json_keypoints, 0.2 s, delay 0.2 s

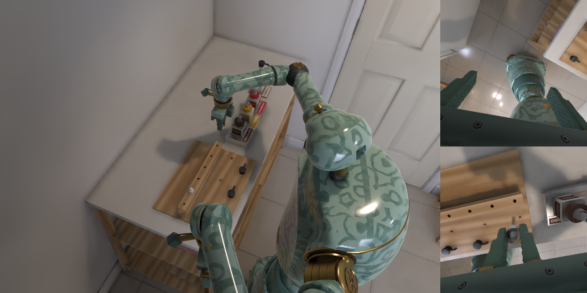R 413 -423 215, 0 1 -100, -25 -97 -1, 19. L 350 218 408, 0 0 -100, 0 -100 0, 110. Base. Camera 300 562 1292, 7 -63 -77, -99 -15 3
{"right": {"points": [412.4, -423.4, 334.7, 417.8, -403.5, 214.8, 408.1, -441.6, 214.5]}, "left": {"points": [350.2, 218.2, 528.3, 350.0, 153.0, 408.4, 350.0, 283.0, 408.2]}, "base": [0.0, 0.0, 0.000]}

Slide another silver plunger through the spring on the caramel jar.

{"right": {"points": [372.7, -520.4, 350.0, 377.3, -503.3, 230.1, 368.7, -536.7, 230.0]}, "left": {"points": [350.2, 218.2, 528.4, 350.1, 153.1, 408.4, 350.0, 283.1, 408.3]}, "base": [0.0, -0.1, 0.000]}
